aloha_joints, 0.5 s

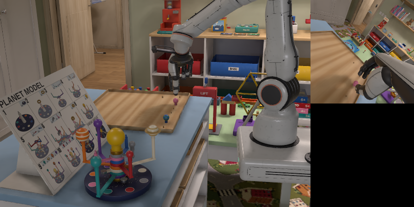R joints 29 -1 125 -58 46 71, 450 -320 80, 0 1 -100, 17 -99 -1, 31, tips 21 40 177, 34 93 178, 9 92 178, -14 57 94, -30 56 84. Torso joints 358. Base. Camera 268 1311 590, 16 -93 -33, -99 -16 -2
[0.512, -0.010, 2.184, -1.014, 0.809, 1.245, 0.23, 0.021, 0.040, 0.177, 0.034, 0.093, 0.178, 0.009, 0.092, 0.178, -0.014, 0.057, 0.094, -0.030, 0.056, 0.084, 0.358, 0.000, 0.000, 0.000]

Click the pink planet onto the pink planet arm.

[0.513, 0.057, 2.230, -1.099, 0.721, 1.407, 0.23, 0.022, 0.040, 0.177, 0.034, 0.092, 0.178, 0.009, 0.092, 0.178, -0.014, 0.057, 0.094, -0.030, 0.056, 0.084, 0.358, 0.000, 0.000, 0.000]
